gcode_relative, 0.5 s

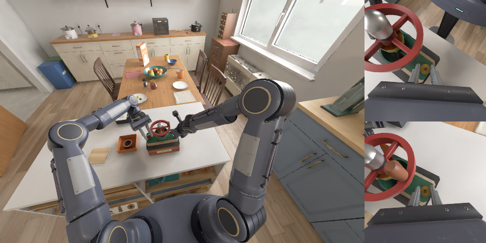R 508 -70 124, 48 29 -83, 52 -85 1, 25. L 514 87 125, -48 -28 -83, -51 86 1, 26. Base. Camera 50 -17 721, 66 -15 -73, -22 -98 0

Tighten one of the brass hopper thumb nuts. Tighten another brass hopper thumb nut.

T1 G91 G1 X0.4 Y0.1 Z-0.2 A0.1 B0.5 C28.1 S35.1
T2 G91 G1 X-0.3 Y0.5 Z0.2 A0.1 B0.1 C28.1 S35.6
